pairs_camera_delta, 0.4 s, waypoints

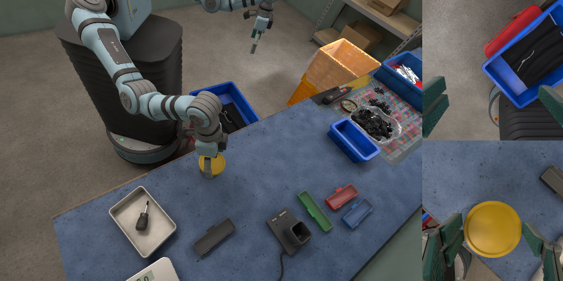R 5 63 629, 9 57 82, -24 81 -53, 84. L 207 -464 993, -13 52 85, -23 81 -53, 120. Camera 704, 13 -52 -85

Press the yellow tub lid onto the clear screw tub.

R: position x=+2 y=-7 z=+13 rotation rx=+0.2 ry=-0.2 rz=-0.5 grip=-14 | L: position x=+0 y=+0 z=-1
